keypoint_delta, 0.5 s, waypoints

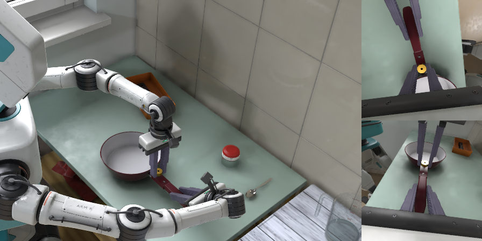R 79 1261 1121, -56 56 61, 74 0 67, 27. L 12 1239 1197, 0 100 0, -81 0 -59, 25. Base. Camera 2093, 4 65 76, 100 -7 0

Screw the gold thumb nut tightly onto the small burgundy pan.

R500500500520501518480501482 L500505500520500515479500485 B500500500
